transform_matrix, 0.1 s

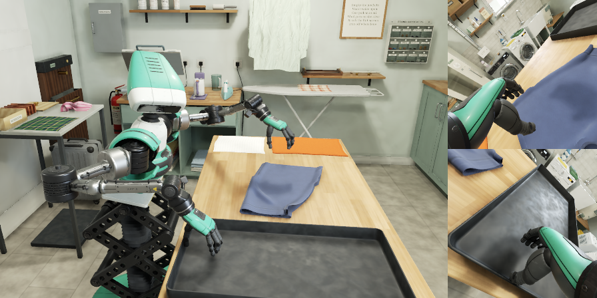R 333 -464 181, -13 0 -99, 99 -1 -13, 71, tips 15 4 124, 21 90 125, 4 90 126, -12 90 122, -28 90 109. L 604 108 300, 17 -7 -98, -89 42 -18, 71, tips 15 -4 125, 21 -90 125, 4 -89 125, -12 -90 122, -28 -92 108. Base. Camera 478 -1419 879, -7 93 -37, 100 8 0
right matrix: 0.007 0.991 -0.134 0.333 1.000 -0.007 0.001 -0.464 0.000 -0.134 -0.991 0.181; gripper: 0.071; thumb: 0.015 0.004 0.124; index: 0.021 0.090 0.125; middle: 0.004 0.090 0.126; ring: -0.012 0.090 0.122; little: -0.028 0.090 0.109
left matrix: -0.427 -0.889 0.166 0.604 -0.904 0.421 -0.070 0.108 -0.008 -0.180 -0.984 0.300; gripper: 0.071; thumb: 0.015 -0.004 0.125; index: 0.021 -0.090 0.125; middle: 0.004 -0.089 0.125; ring: -0.012 -0.090 0.122; little: -0.028 -0.092 0.108
base: 0.000 0.000 0.000

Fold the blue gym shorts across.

right matrix: 0.007 0.991 -0.135 0.330 1.000 -0.006 0.001 -0.464 0.001 -0.135 -0.991 0.182; gripper: 0.072; thumb: 0.015 0.002 0.125; little: -0.028 0.092 0.109
